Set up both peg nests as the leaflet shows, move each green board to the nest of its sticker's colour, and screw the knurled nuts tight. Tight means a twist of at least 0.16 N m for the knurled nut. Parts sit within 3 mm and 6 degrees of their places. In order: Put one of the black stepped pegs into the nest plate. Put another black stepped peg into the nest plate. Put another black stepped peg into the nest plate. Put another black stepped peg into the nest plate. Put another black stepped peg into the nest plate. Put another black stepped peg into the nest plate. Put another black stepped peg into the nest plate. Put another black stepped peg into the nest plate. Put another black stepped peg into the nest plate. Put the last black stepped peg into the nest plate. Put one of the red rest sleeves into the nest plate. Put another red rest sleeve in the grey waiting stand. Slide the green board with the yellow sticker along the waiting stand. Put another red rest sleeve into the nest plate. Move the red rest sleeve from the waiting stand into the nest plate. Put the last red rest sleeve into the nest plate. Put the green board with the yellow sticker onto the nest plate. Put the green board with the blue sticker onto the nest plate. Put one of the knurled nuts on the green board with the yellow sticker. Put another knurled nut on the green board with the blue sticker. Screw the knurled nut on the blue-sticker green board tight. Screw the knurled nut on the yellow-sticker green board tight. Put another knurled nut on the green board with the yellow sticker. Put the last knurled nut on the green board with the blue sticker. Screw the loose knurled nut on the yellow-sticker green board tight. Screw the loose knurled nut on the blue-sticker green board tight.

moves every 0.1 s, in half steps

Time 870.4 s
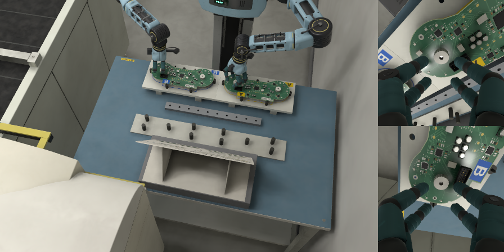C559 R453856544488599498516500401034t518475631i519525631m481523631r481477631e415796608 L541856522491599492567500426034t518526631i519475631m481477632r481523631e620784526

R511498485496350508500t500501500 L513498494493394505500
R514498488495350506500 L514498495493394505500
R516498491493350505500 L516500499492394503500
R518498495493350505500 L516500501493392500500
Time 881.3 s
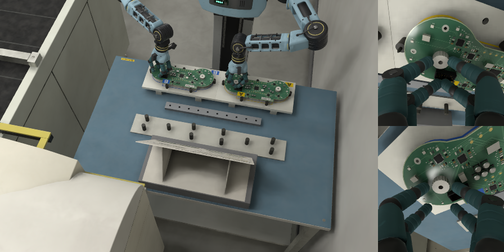C559 R453860542484597484570500428031t518476631i519523631m481523631r481478631e415797610 L544860521501597478600500503017t519516630i519483631m481495627r481506627e617787524

L501498502t500477489i500535480m500522486r500478486
Lt500477489i500535480m500522486
hold
R504500502
R505500504t501501500
R509498503500472500500 Lt500480491i500531483m500518489r500482489
R513496501500426500500i500499500 Lt500478489i500533481m500520487r500480487
R516494499500384500500 Lt500477489i500535480m500522486r500478486
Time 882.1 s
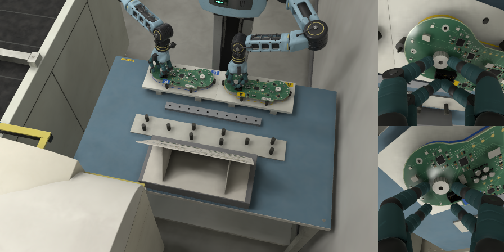C559 R454860542486597483578500437028t519478631i519522631m481523631r481478631e415796611 L544860521501597478600500503017t519516630i519483631m481495627r481506627e617787524

R518494498499360498500
R516496499497378499500t499500500i500502501
R509498499497420499500
Ri500501500
